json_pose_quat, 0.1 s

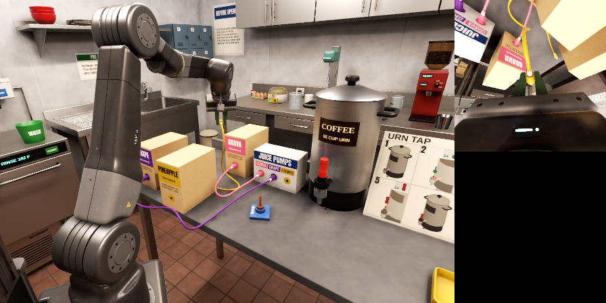R 476 480 1123, 11 47 -88, -97 24 1, 17. Camera 182 -461 1396, 29 88 -38, 94 -33 -4
{"arm": {"position": [0.476, 0.480, 1.123], "rotation": [0.193, -0.596, 0.764, 0.154], "gripper": 0.017}}

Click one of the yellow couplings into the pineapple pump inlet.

{"arm": {"position": [0.471, 0.422, 1.143], "rotation": [0.191, -0.567, 0.789, 0.140], "gripper": 0.000}}
